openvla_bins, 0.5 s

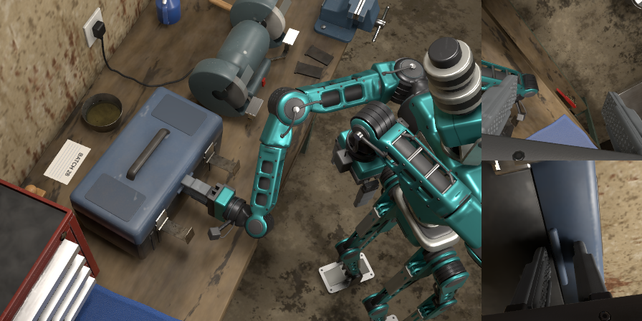R -133 61 1571, -86 -45 24, 3 -51 -86, 28. L 222 38 1266, -4 50 87, 36 81 -45, 94. Camera 1531, 4 -50 -87

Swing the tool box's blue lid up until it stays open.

120 104 84 135 114 116 75 128 128 128 128 128 128 255
